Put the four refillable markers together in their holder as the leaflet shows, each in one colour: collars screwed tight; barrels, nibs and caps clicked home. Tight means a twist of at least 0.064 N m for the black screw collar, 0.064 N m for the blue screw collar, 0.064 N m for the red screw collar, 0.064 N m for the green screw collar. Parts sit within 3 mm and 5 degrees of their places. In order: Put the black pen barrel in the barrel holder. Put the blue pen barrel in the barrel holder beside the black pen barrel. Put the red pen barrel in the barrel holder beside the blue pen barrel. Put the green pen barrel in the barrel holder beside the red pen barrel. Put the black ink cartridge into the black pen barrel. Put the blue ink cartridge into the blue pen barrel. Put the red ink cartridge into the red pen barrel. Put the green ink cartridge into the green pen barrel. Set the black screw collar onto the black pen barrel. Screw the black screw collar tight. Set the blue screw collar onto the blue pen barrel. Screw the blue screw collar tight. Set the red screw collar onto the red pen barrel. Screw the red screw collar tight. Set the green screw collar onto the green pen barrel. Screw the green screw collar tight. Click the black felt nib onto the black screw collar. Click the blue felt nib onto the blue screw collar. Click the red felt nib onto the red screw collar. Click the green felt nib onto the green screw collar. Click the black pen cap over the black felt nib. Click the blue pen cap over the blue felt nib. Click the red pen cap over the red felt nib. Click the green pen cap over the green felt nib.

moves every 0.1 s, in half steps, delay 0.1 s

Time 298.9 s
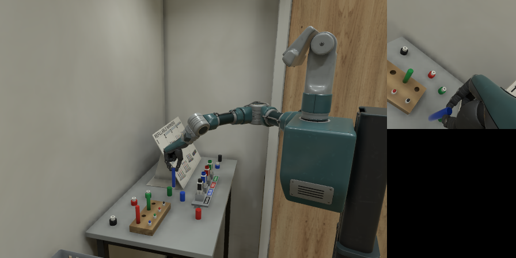C515 R482607517499600501403499525003t515532624i516557626m507544565r490541558l479540552e582555552

R587466550
R587464550m500501499r500501499l500501499
R584464550
R577470547
R560486536
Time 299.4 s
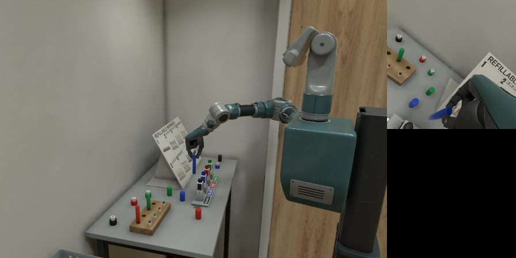C515 R505598531499600501403499525004t515532624i516557626m507545563r490542556l478542551e609553554

R540504523
R517508508
R505504501502500499500
R501500497
hold
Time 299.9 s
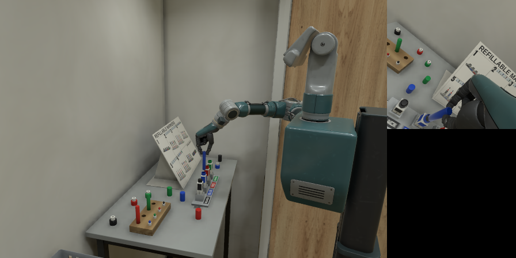C515 R512598536500600502403499525004t515532624i516557626m507545563r490542556l478542551e615554553

hold
R499502498499500498500
R496508498
R496510498
R498510497
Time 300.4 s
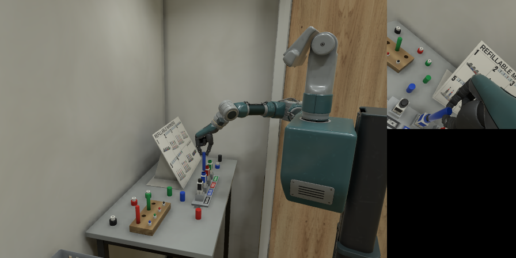C515 R511599536501600501403501525004t515532624i516557626m507545563r490542556l478542551e614554553

R501508497500500500500
R501508497e503496498
R501508497
R501506497
R500508496
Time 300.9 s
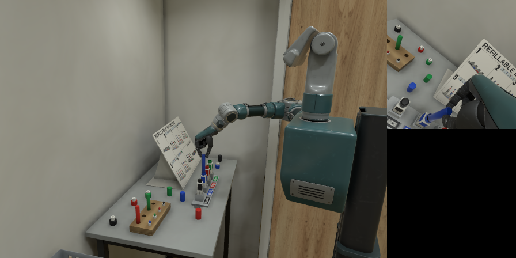C515 R511602536501600501403501525004t515532624i516557626m507545563r490542556l478542551e614554553

R501506497
R501504497
hold
hold
hold
R501520497
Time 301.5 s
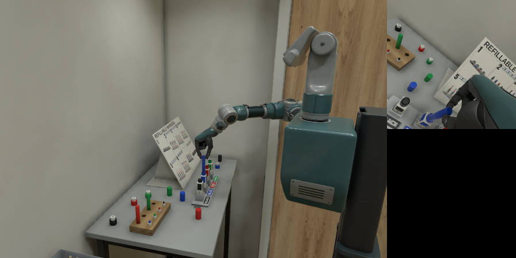C515 R511603536501600501403501525004t515532624i516557626m507545563r490542556l478542551e614554553

R501540497
R502556496
R502558496
R502554496
R501544497
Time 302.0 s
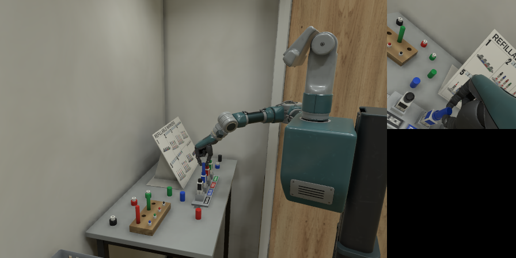C515 R511616536501600501403501525004t515532624i516557626m507545563r490542556l478542551e614558553

R501526497
hold
hold
hold
Rt501508498i501493498
Rt499500500i500499500
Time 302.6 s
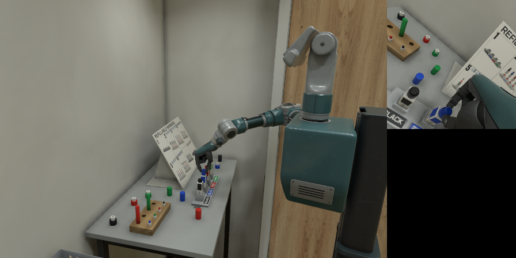C515 R511619536501600501403501525004t515532624i516557626m507545563r490542556l478542551e613559553

Rt500499500i500501500
Rt500498500i500501500
R501498497t501498500i500502500
Rt501498500i500503500
Rt500493500i499510499m500498503r500499504l501498502
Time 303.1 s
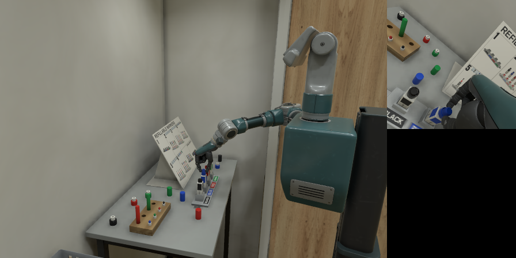C515 R511619536501600501403501525009t515529625i516560626m507545563r490542556l478542551e613559553

Rt500494500m500499504l500499502
Rt500497500m500499507r500497504l501498506
Rr500499505l500500504
Rl500499502
Rm499500502r500501503l500500502
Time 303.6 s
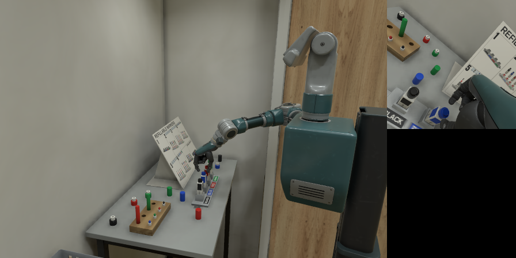C515 R511619536501600501403501525017t515524625i515569625m507544570r490539563l478540556e613559553

Rm499500502r500500502
Rm500500502r500500502
R501498497m500500502l500500502
Rm500500502
R500484496m500500502
R495464491l501499501
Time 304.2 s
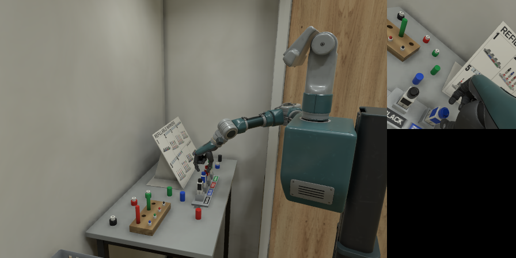C515 R511618536501600501403501525017t515525625i515570625m506543573r490540566l478540559e613559553

R480454475
R455464450e443488507
R437480431e414492505
R429496422500500500500e405498502
R430504419
